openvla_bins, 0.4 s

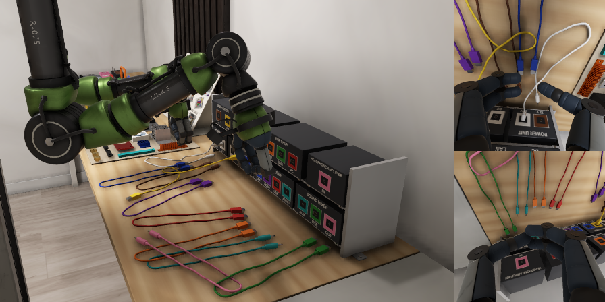R 55 42 822, 8 78 62, -46 -52 72, 0, tips 0 -7 129, 12 3 130, -12 3 130. L -145 -26 1301, 6 93 37, -44 -31 84, 23, tips 0 21 129, 12 -20 131, -12 -19 130. Base. Camera 1305, 0 -93 -36

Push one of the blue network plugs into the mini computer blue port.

129 129 127 129 128 128 0 128 128 128 128 128 128 128 128 128 129 128 127 129 128 128 47 128 128 128 128 128 128 128 128 128 128 111 128
